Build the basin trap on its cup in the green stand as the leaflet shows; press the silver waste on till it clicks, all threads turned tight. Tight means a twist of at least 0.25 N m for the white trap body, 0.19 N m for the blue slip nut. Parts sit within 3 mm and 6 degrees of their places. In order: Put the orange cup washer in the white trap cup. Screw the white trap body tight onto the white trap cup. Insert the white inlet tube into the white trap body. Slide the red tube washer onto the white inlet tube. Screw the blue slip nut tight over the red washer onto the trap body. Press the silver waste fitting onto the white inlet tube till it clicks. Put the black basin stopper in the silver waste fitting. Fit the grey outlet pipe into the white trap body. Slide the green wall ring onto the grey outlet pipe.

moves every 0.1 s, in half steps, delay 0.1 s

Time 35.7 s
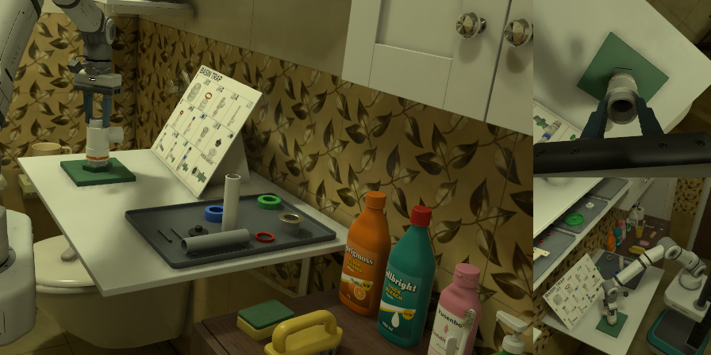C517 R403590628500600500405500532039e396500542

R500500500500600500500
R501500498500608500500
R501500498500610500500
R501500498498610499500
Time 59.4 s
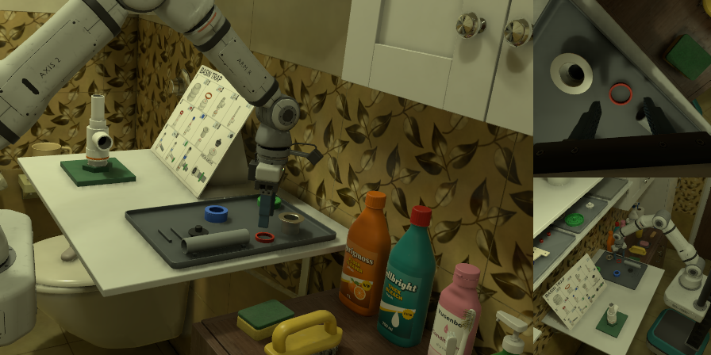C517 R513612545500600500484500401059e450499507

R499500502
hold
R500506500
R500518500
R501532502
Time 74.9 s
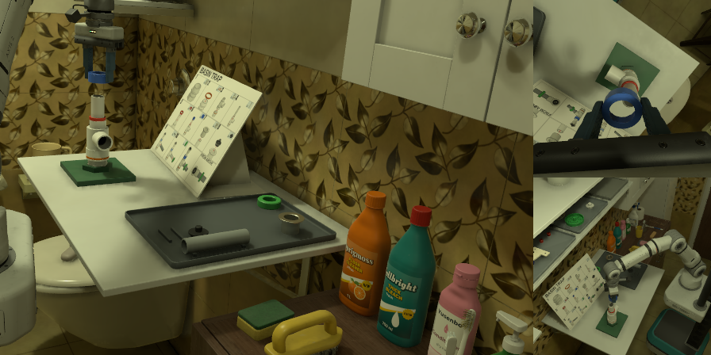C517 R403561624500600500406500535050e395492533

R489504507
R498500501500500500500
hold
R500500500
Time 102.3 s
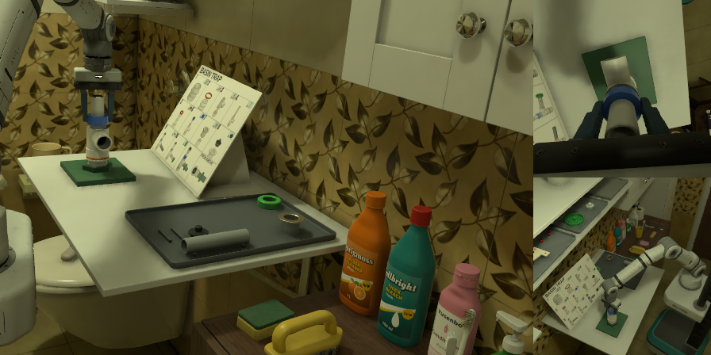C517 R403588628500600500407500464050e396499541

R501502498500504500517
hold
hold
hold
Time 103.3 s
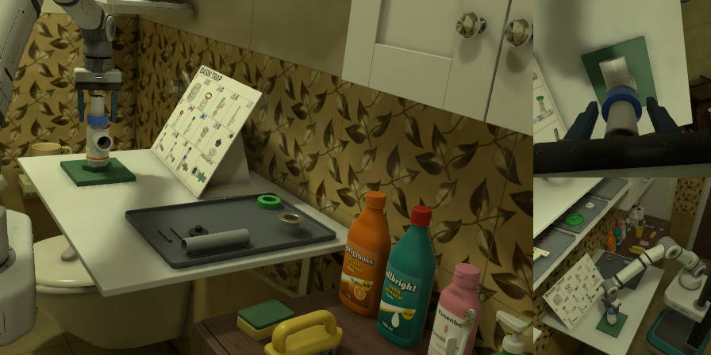C517 R403587628500600500406500465067e396499541

R500418500
R502402501
R509396497
R525402487498498499509
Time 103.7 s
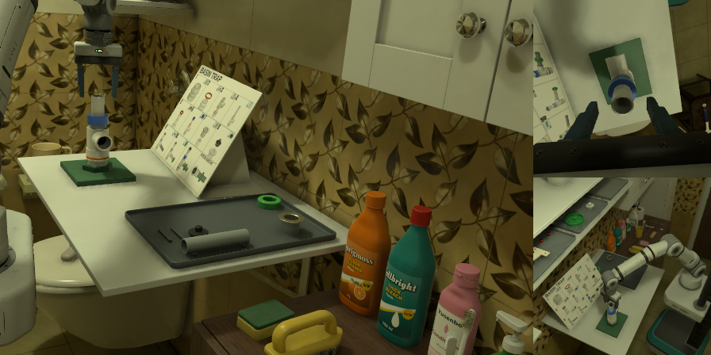C517 R403567628500600501406500465067e396495536

R552434472498488499500
R577472458499478502500
R592506452499476502500
R592526450500476500500
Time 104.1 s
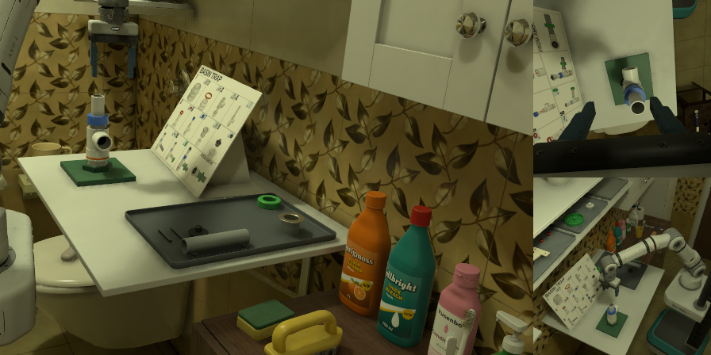C517 R418559620499600500412499453076e402490529

R590538452500478500500
R590538450500478500500
R592538450501478498500
R592538452501478498500
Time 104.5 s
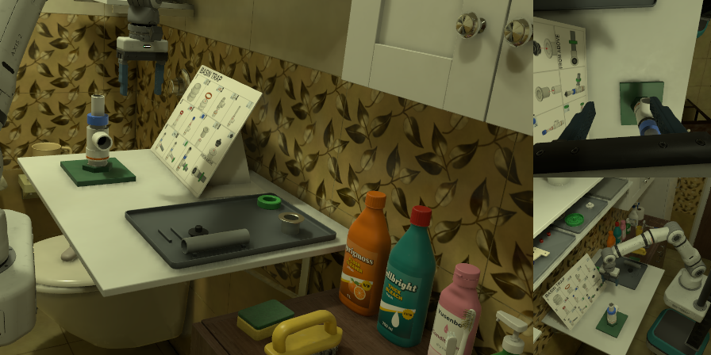C517 R438567609499600501421500439076e409487523

R590538452498480499500
R590538452498480499500
R590538450500478500500
R590536450500478500500
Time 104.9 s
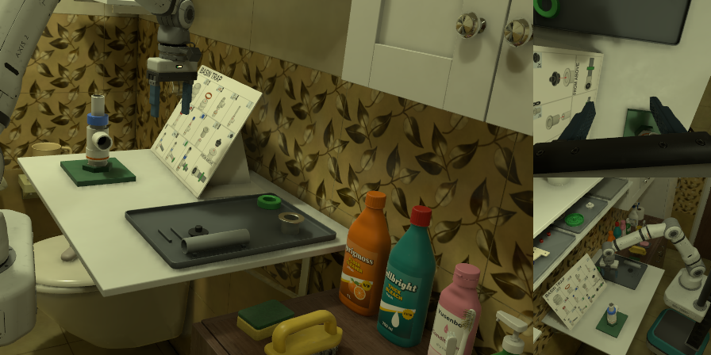C517 R458576598499600500432500427076e417488520

R590536452500478500500
R590538452501478498500
R590538452501478498500
R590538450500480500500
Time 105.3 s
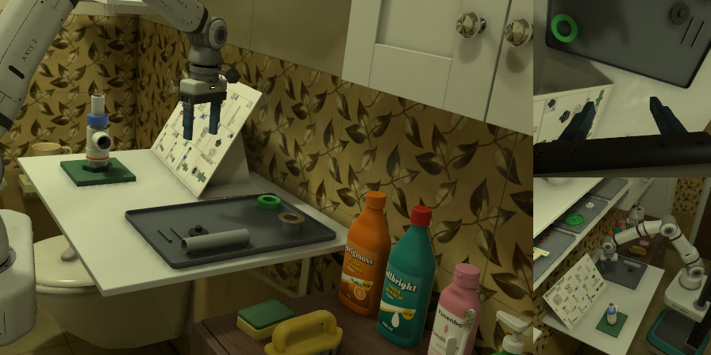C517 R477584587499600500445500416076e426490519

R592538452500480500500
R590538452499478498500
R590536452499478498500
R590536452500478500500
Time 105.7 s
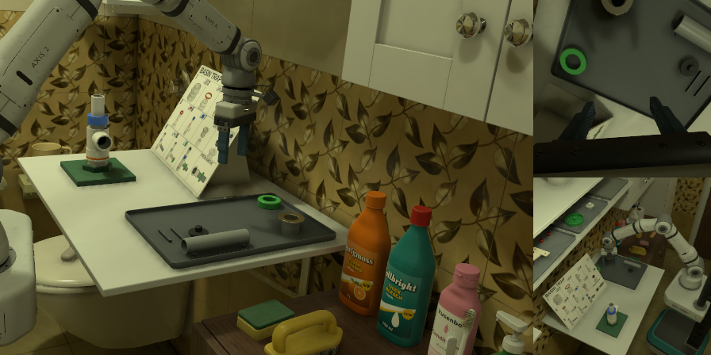C517 R497592576500600500459500409076e437495517

R590538450500478500500
R590538450500480500500
R587536453501480498500
R582536456501480498500
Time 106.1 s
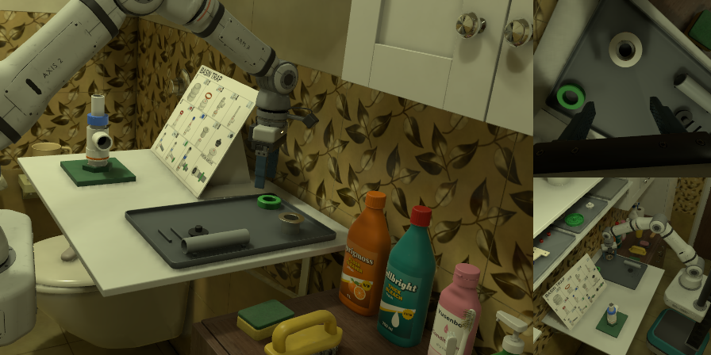C517 R516601565499600500475500403076e449503515

R565528463500484500500
R547520474500490500500
R524510488501494498500
R507502496
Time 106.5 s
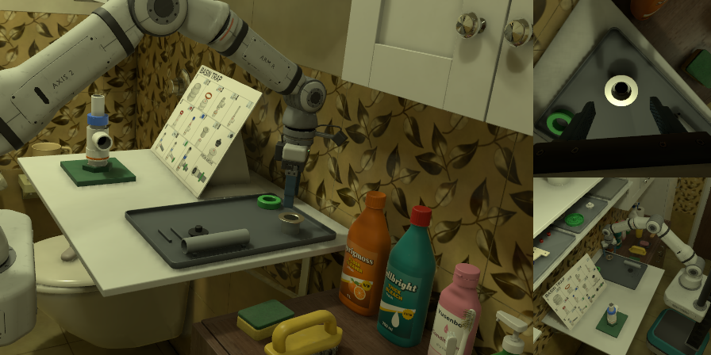C517 R527605559499600500483500401076e456508514

R498498499
hold
hold
hold
R500514500
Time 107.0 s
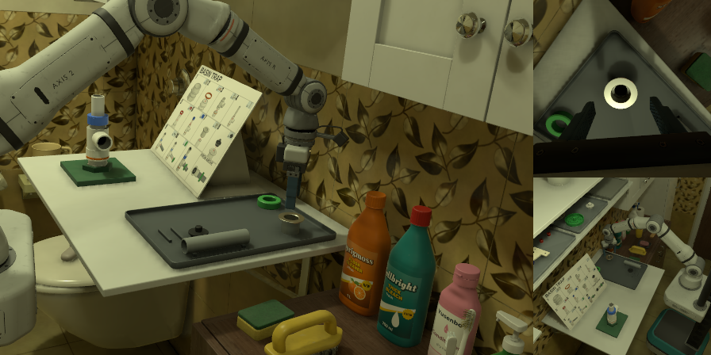C517 R527605559500600500484500401076e456508514

R501530502
R501542502
R501544502
R500536500
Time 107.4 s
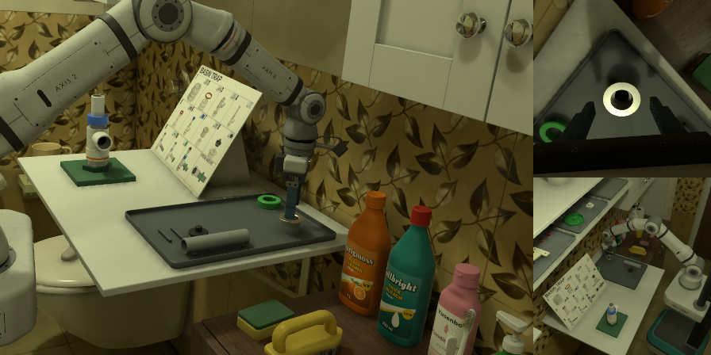C517 R528613560500600500484500401076e459512515

R500528500
R500516500
hold
hold
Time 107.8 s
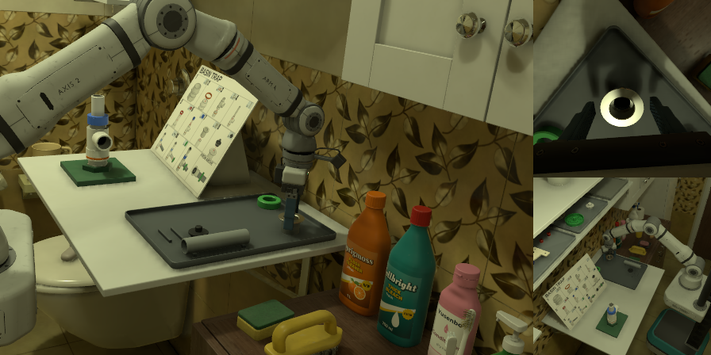C517 R528617560500600500484500401076e460514516

hold
R498498499500500500470
hold
hold
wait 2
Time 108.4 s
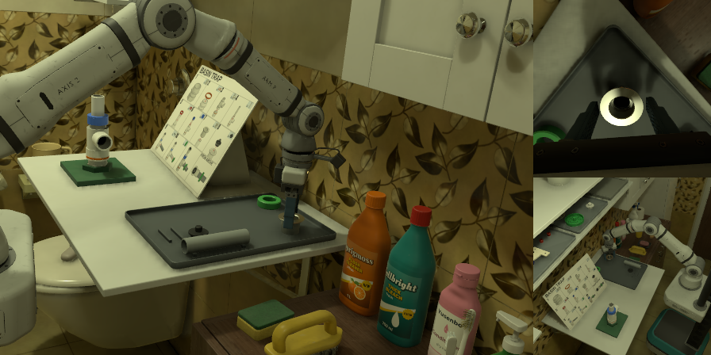C517 R527617560500600500484500401057e459513516

hold
hold
hold
R495488503
R488468507
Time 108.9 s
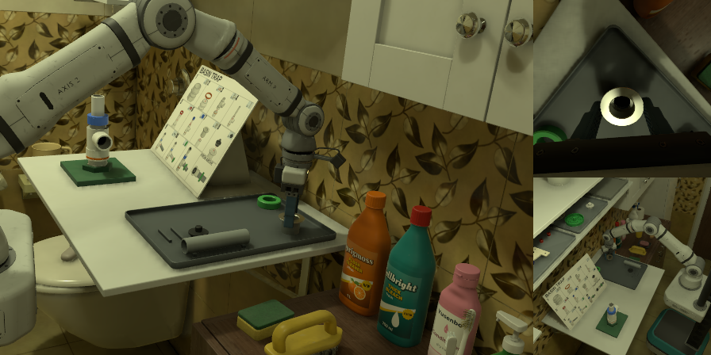C517 R527616560500600500484500401055e459513516

R465452519
R438444534
R418446542
R411452546
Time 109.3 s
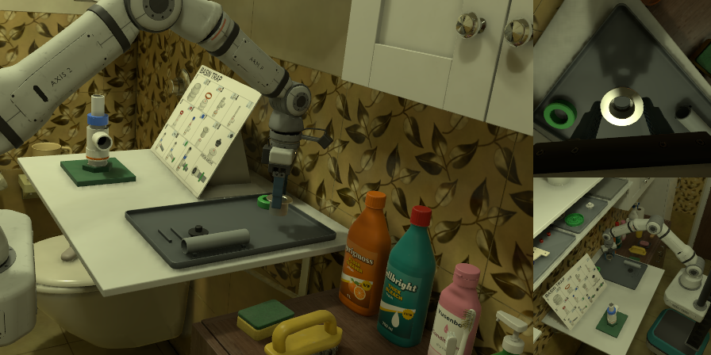C517 R515606567500600500484500401055e450504517

R408458548
R408458548
R410458548
R410458550
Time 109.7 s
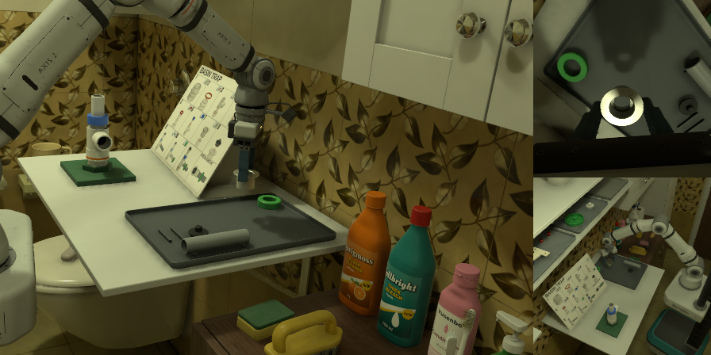C517 R496597577500600500484500401055e437496519

R410458550
R408458548
R408458548
R410460548
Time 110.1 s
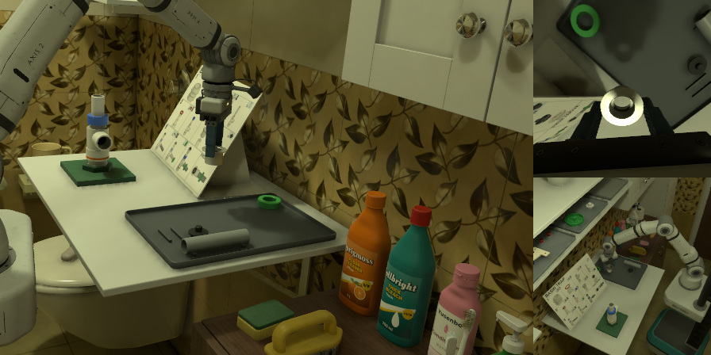C517 R476588588500600500484500401055e426491520

R410460550
R410458550
R408458548
R408460548
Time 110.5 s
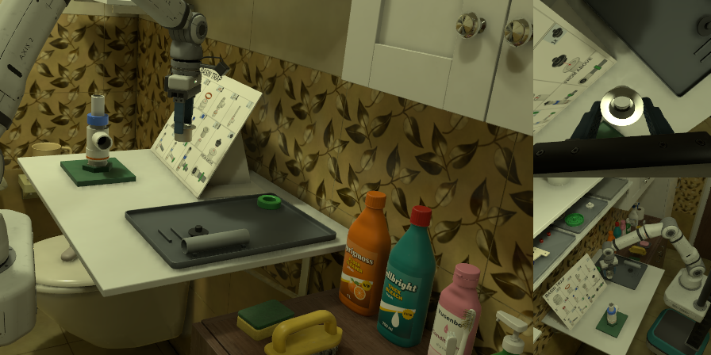C517 R456579599500600500484500401055e416489522

R410458550
R410458548
R408460548
R408460550500500500500
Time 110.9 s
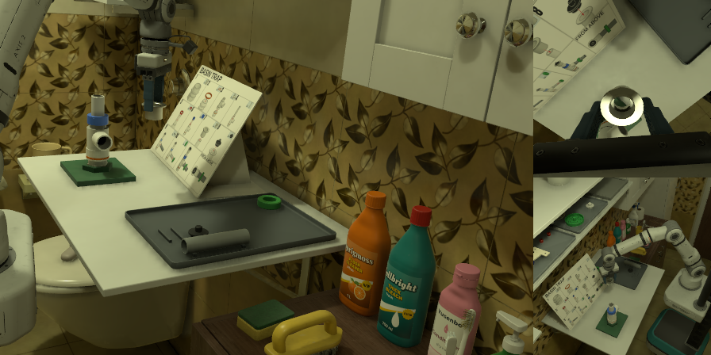C517 R436570610500600500484500401055e408488525

R410460550
R410460550
R410460548
R411460546
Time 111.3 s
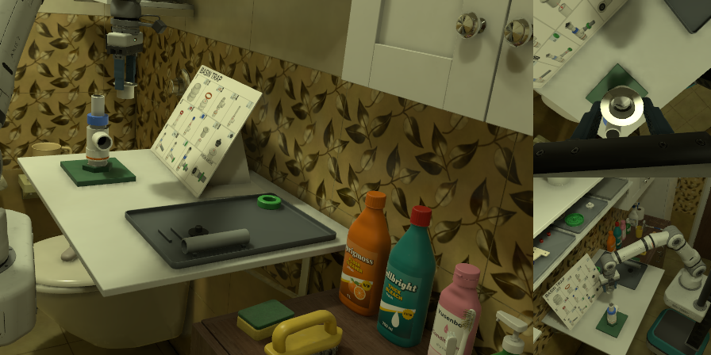C517 R417561621500600500484500401055e401491531

R423466542
R443474531
R465484519
hold
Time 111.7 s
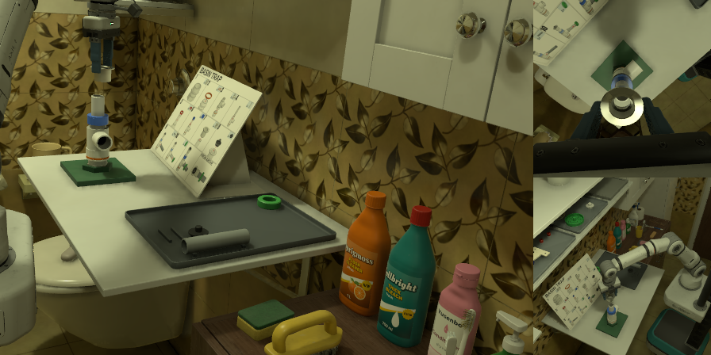C517 R404555628500600500484500401055e396495536

hold
hold
R500500500
R496510499
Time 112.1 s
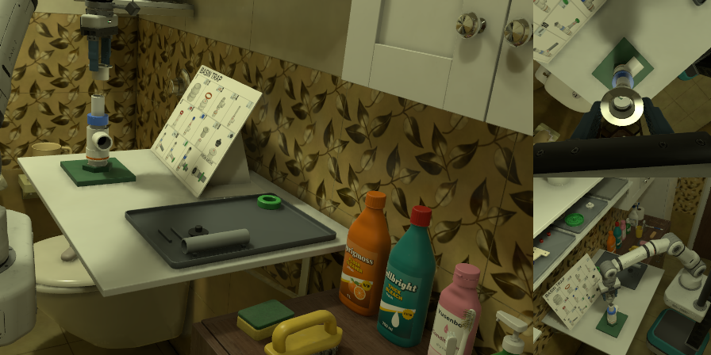C517 R404555628500600500484500401055e396495536

R494528498
R494540498
R496542501
R496536499
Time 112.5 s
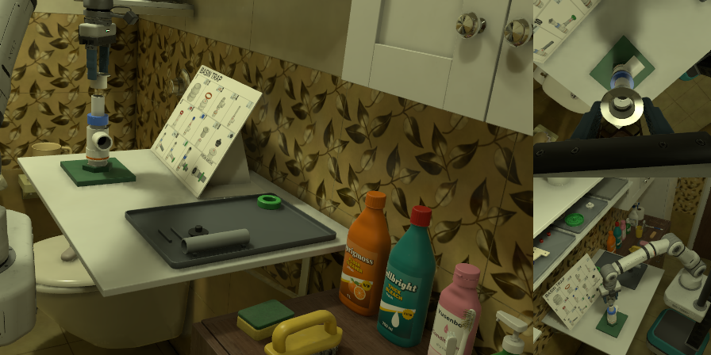C517 R402563628500600500484500401055e396495537

R498526499
R500514500
R500506500
hold
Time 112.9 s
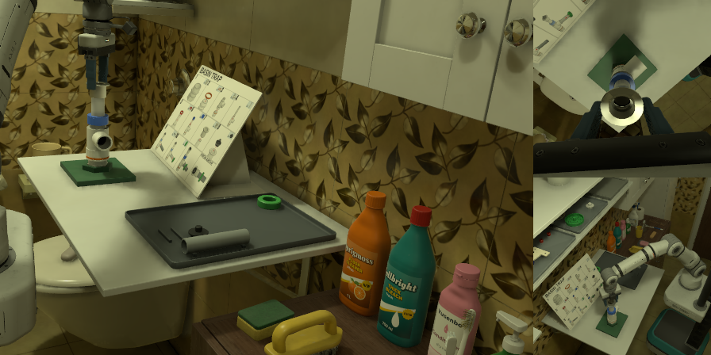C517 R402567628500600500484500401055e395496537

hold
R501506498
R501512498500500500512
R500510500
hold
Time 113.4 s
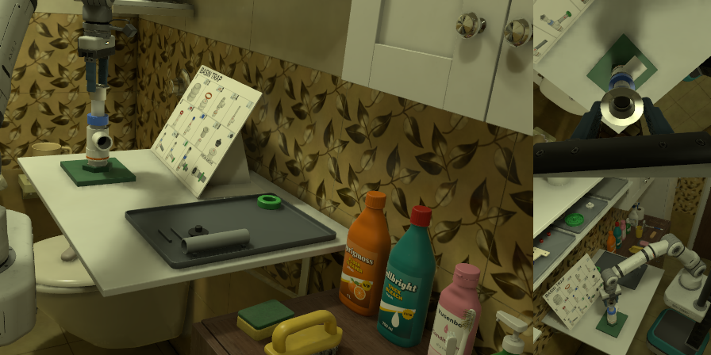C517 R402569628500600500484500401063e395496537

hold
R500498500
R502490501
R502480499
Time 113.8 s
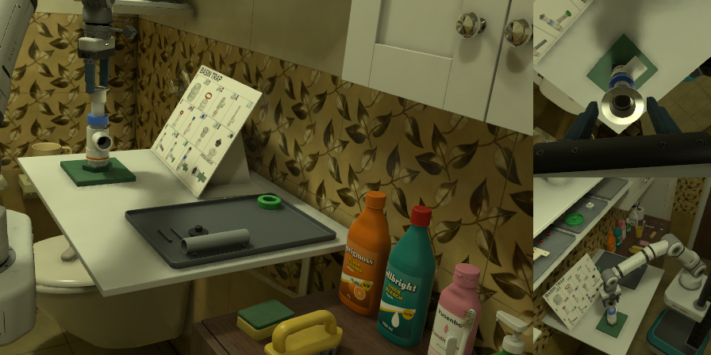C517 R402568628500600500484500401067e395496537

R502478499
R502480499
hold
R500496500
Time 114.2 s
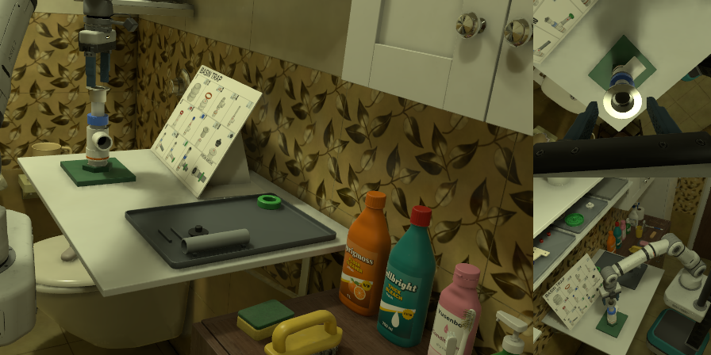C517 R403564628500600500484500401067e396495536

R500500500500500500469
R500500500
hold
hold
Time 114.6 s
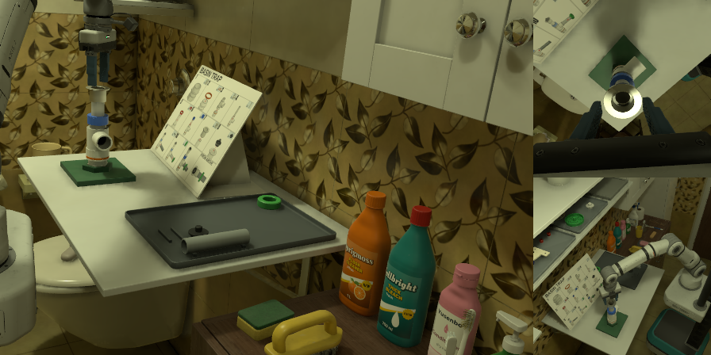C517 R403564628500600500484500401048e396495537

hold
hold
hold
R500506500
R500514500
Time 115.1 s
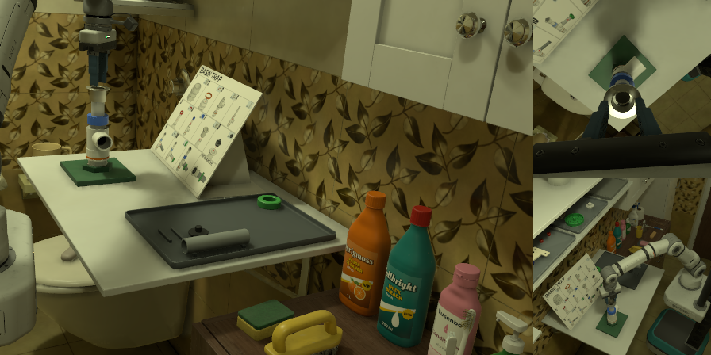C517 R403564628500600500484500401036e396495537

R500520500
R500520500
R499520498
R500526500
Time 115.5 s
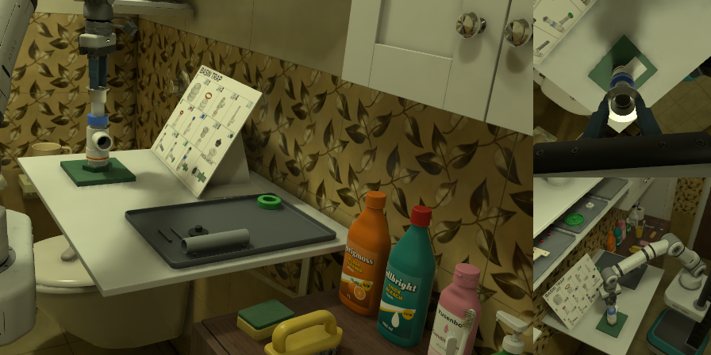C517 R403567628500600501484501401036e396495537

R500528500
hold
hold
R499514502
R499502502
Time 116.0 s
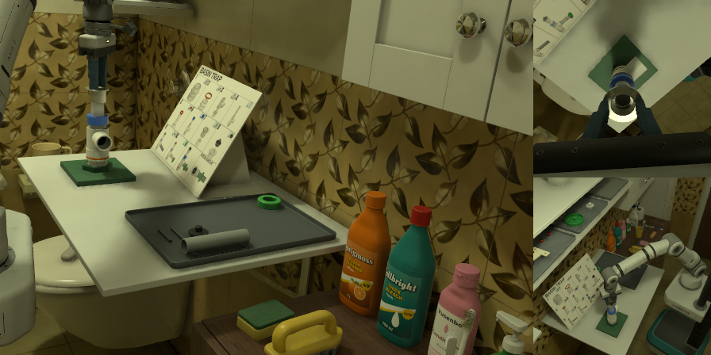C517 R403567628500600501484501401036e396495537

R500492500
R500484500
R500484500
hold
